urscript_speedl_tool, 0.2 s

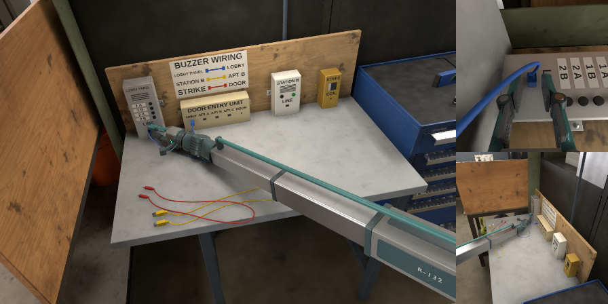R -373 774 1059, -88 0 48, 0 -100 0, 26. Base. Camera 824, -6 65 76, 100 9 0

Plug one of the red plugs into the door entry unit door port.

speedl(in_tool([0.006, 0.019, -0.096, 0.08, 0.16, -0.27]), a=5)
rq_move(186)
set_base([0.000, 0.000, 0.00])
